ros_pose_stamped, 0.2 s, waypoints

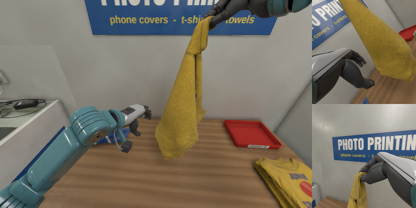R 553 -133 601, 34 74 -58, 90 -8 42, 0, tips 15 38 125, 22 49 125, 4 46 125. L 512 49 272, 36 -22 -91, -78 45 -42, 58, tips 15 -10 124, 21 -83 125, 4 -83 125. Base. Head 0 33. Camera 150 0 604, 84 0 -55, 0 -100 0
right_pose: {position: {x: 0.5531, y: -0.1333, z: 0.6012}, orientation: {x: -0.592, y: -0.664, z: -0.436, w: 0.134}}
right_gripper: {position: 0.0000}
right_thumb: {thumb_x: 0.0150, thumb_y: 0.0377, thumb_z: 0.1251}
right_index: {index_x: 0.0216, index_y: 0.0491, index_z: 0.1253}
right_middle: {middle_x: 0.0040, middle_y: 0.0458, middle_z: 0.1249}
left_pose: {position: {x: 0.5120, y: 0.0487, z: 0.2724}, orientation: {x: -0.487, y: 0.846, z: -0.189, w: 0.106}}
left_gripper: {position: 0.0577}
left_thumb: {thumb_x: 0.0155, thumb_y: -0.0102, thumb_z: 0.1244}
left_index: {index_x: 0.0211, index_y: -0.0830, index_z: 0.1253}
left_middle: {middle_x: 0.0040, middle_y: -0.0830, middle_z: 0.1252}
base: {forward: 0.0000, left: 0.0000, turn_left: 0.000}
head: {pan: 0.000, tilt: 0.577}

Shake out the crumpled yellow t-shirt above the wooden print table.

right_pose: {position: {x: 0.5530, y: -0.1334, z: 0.6014}, orientation: {x: -0.592, y: -0.664, z: -0.436, w: 0.134}}
right_thumb: {thumb_x: 0.0202, thumb_y: 0.0755, thumb_z: 0.1045}
right_index: {index_x: 0.0180, index_y: 0.0238, index_z: 0.1112}
right_middle: {middle_x: 0.0058, middle_y: 0.0351, middle_z: 0.1182}
left_gripper: {position: 0.0576}
left_thumb: {thumb_x: 0.0155, thumb_y: -0.0104, thumb_z: 0.1244}
left_index: {index_x: 0.0211, index_y: -0.0828, index_z: 0.1253}
left_middle: {middle_x: 0.0040, middle_y: -0.0828, middle_z: 0.1245}
base: {forward: -0.0001, left: -0.0003, turn_left: 0.000}
head: {pan: 0.001, tilt: 0.580}
